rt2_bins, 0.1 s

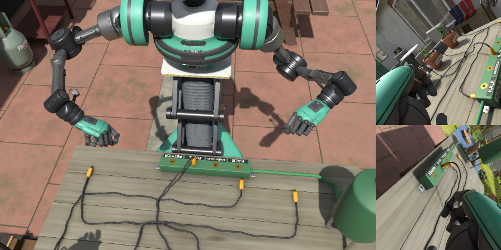R 466 -287 138, 28 6 -96, -9 100 4, 32, tips 16 14 111, 16 79 110, 6 43 74, -10 40 66, -21 39 60. L 402 347 197, 28 -30 -91, -60 68 -41, 18, tips 17 -24 106, 17 -70 108, 6 -43 74, -10 -40 66, -21 -39 60. Base. Camera 1066 112 1035, -62 -10 -78, -11 99 -4

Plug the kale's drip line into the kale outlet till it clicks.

0 132 114 117 127 139 126 198 128 128 128 128 128 129 128 128 128 128 128 128 128 128 128 128 128 128 128 128 128 207 128 128 128 128 128 128 128 128 128 128 128 128 128 128 128 128 128 128
